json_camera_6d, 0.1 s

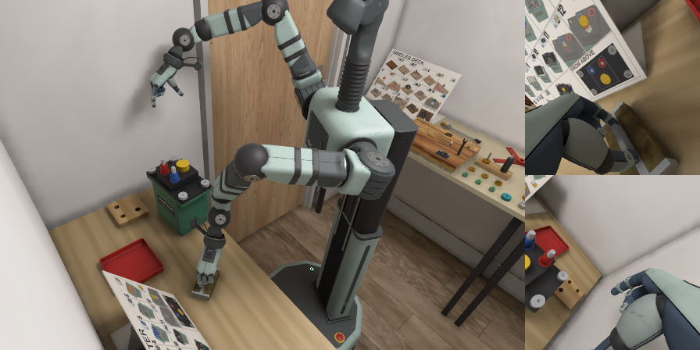R -320 -243 1145, -5 75 66, -77 39 -51, 68, tips 9 -23 97, 12 79 106, 6 37 62, -8 34 55. L -172 313 1062, -6 76 65, 24 -62 75, 24, tips 13 -14 105, 13 -64 105, 5 -37 63, -9 -34 56. Base. Camera 974, 6 -76 -65
{"right": {"position": [-0.320, -0.243, 1.145], "rotation": [0.637, 0.529, -0.560, -0.769, 0.390, -0.507], "gripper": 0.068, "thumb": [0.009, -0.023, 0.097], "index": [0.012, 0.079, 0.106], "middle": [0.006, 0.037, 0.062], "ring": [-0.008, 0.034, 0.055]}, "left": {"position": [-0.172, 0.313, 1.062], "rotation": [-0.969, -0.199, 0.147, 0.240, -0.619, 0.748], "gripper": 0.024, "thumb": [0.013, -0.014, 0.105], "index": [0.013, -0.064, 0.105], "middle": [0.005, -0.037, 0.063], "ring": [-0.009, -0.034, 0.056]}, "base": [0.000, 0.000, 0.000]}

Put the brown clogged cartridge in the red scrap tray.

{"right": {"position": [-0.320, -0.243, 1.145], "rotation": [0.637, 0.529, -0.560, -0.769, 0.390, -0.507], "gripper": 0.068, "thumb": [0.009, -0.023, 0.098], "index": [0.012, 0.079, 0.106], "middle": [0.005, 0.037, 0.062], "ring": [-0.008, 0.034, 0.054]}, "left": {"position": [-0.172, 0.312, 1.061], "rotation": [-0.969, -0.199, 0.147, 0.240, -0.619, 0.748], "gripper": 0.008, "thumb": [0.013, -0.022, 0.104], "index": [0.013, -0.057, 0.104], "middle": [0.005, -0.037, 0.060], "ring": [-0.009, -0.034, 0.054]}, "base": [0.000, 0.000, 0.000]}
